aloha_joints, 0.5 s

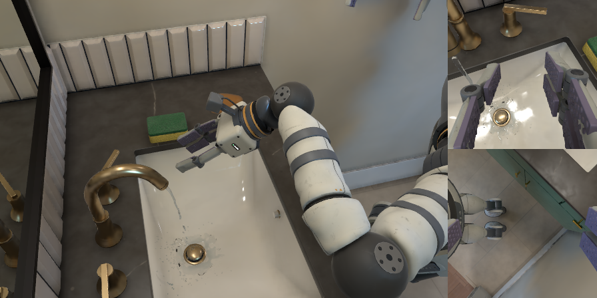R joints 170 31 87 97 -29 -84 165, 283 -13 1097, -4 43 -90, 100 -1 -5, 120. L joints 140 75 81 124 56 84 72, 496 384 931, 71 32 -63, 41 -91 0, 48. Torso joints 361. Camera 194 767 1475, 34 -58 -74, -86 -51 0
[2.444, 1.314, 1.421, 2.170, 0.972, 1.460, 1.261, 0.40, 2.961, 0.540, 1.519, 1.686, -0.512, -1.465, 2.880, 1.00, 0.361]

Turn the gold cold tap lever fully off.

[2.263, 1.042, 1.306, 1.796, 0.687, 1.307, 1.480, 0.00, 2.960, 0.540, 1.520, 1.685, -0.511, -1.465, 2.879, 1.00, 0.361]
